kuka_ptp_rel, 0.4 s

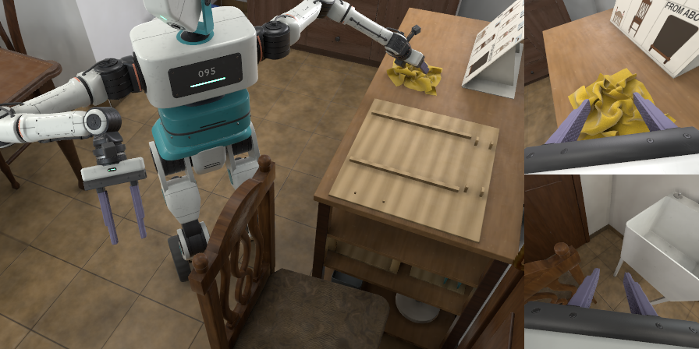R joints 99 70 -80 127 -114 84 64, 513 -309 1035, 66 -8 -75, -13 -99 0, 52. L joints 93 131 -116 82 39 -55 -89, -46 877 817, -28 66 -69, 92 39 0, 92. Torso joints 313. Base. Camera 1206 -239 1880, -64 24 -73, 37 93 -3

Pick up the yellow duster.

L: PTP_REL {A1 3.69, A2 -2.99, A3 -7.08, A4 -6.40, A5 -0.94, A6 4.71, A7 2.10}
